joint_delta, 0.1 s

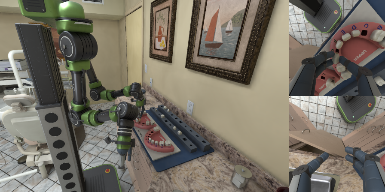R joints 51 -17 133 -37 -97 -123, 204 -478 131, 0 1 -100, 49 87 0, 41, tips 0 -29 146, 12 28 146, -12 28 147. L joints -48 11 99 -37 -103 -107, 424 -77 107, -6 -5 -100, 81 59 -7, 9, tips 0 12 145, 12 -14 146, -12 -14 147. Torso joints 721. Base. Camera 108 -921 634, 35 86 -37, 93 -38 1

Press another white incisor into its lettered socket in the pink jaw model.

Rt500500500i500500500m500500499 L502490474509538514491t500486494i500512495m500512495 B500500500
